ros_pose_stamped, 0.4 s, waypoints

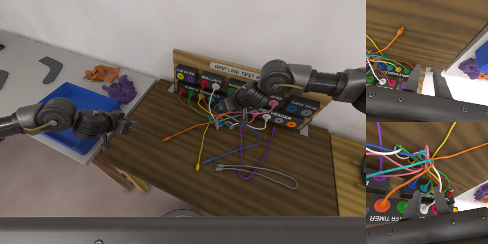R 593 -191 188, 50 18 -85, -35 94 -1, 28. L 520 221 174, 58 -32 -75, 48 88 0, 28. Base. Head 0 54. Camera 123 0 724, 58 0 -81, 0 -100 0
right_pose: {position: {x: 0.5932, y: -0.1905, z: 0.1881}, orientation: {x: -0.172, y: 0.945, z: 0.047, w: 0.274}}
right_gripper: {position: 0.0276}
left_pose: {position: {x: 0.5197, y: 0.2209, z: 0.1741}, orientation: {x: 0.230, y: 0.906, z: -0.087, w: 0.344}}
left_gripper: {position: 0.0278}
base: {forward: 0.0000, left: 0.0000, turn_left: 0.000}
head: {pan: -0.001, tilt: 0.948}

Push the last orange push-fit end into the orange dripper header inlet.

right_pose: {position: {x: 0.5752, y: -0.1114, z: 0.1610}, orientation: {x: -0.388, y: 0.876, z: 0.116, w: 0.260}}
left_pose: {position: {x: 0.5196, y: 0.2211, z: 0.1741}, orientation: {x: 0.230, y: 0.906, z: -0.087, w: 0.345}}
base: {forward: 0.0001, left: 0.0000, turn_left: 0.000}
